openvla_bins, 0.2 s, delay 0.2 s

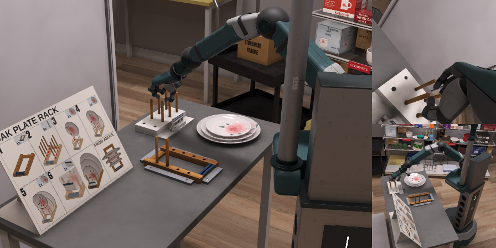R -87 -89 1999, 0 79 62, -88 -30 38, 11, tips 18 28 107, 18 66 108, 7 44 74. Base. Camera 939, 0 -89 -45

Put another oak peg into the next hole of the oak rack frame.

128 133 130 128 128 128 6 128 128 128 129 125 128 128 128 128 128 128 128
